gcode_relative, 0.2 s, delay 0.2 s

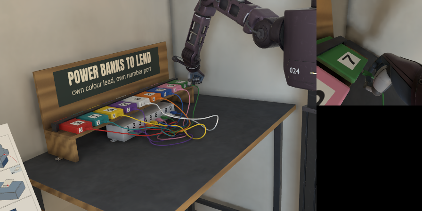R 39 -657 936, 15 -25 -96, -92 -39 -4, 1, tips 13 29 90, 15 48 92, 5 38 53, -9 36 47, -18 35 43. Base. Camera 960 604 1322, -48 -83 -29, -85 52 -9

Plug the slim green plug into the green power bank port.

G91 G1 X-0.3 Y-0.5 Z-0.2 A-1.9 B5.0 C-0.3 S0.0
